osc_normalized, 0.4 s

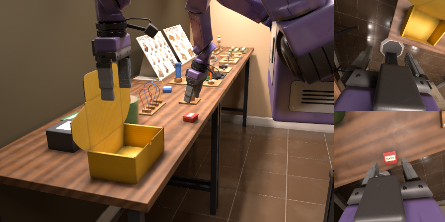R 412 -462 108, 26 -7 -96, -29 -96 0, 66. L 479 139 304, 0 0 -100, 0 -100 0, 94. Base. Camera 174 839 508, 24 -91 -33, -97 -25 -3

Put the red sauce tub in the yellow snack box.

[0.007, -0.002, -0.107, 0.000, 0.000, 0.000, -0.40, 0.000, 0.000, 0.000, 0.000, 0.000, 0.000, -1.00, 0.000, 0.000, 0.000]
